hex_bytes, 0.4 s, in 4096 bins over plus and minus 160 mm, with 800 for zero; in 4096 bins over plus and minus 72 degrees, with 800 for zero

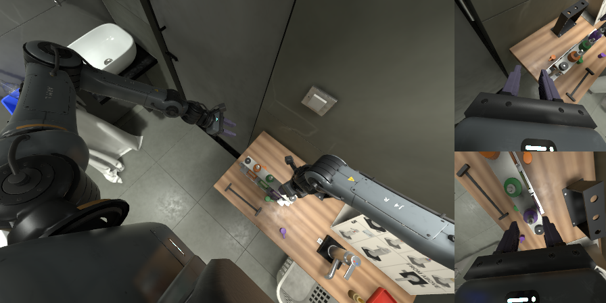R 247 716 84, 0 100 0, 87 0 50, 49. L 22 696 337, 74 67 -2, -2 0 -100, 38. Base. Camera 1810, 0 95 32, 100 0 0

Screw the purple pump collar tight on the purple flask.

7FB80088C8008016067BC800800800800800800972800800800
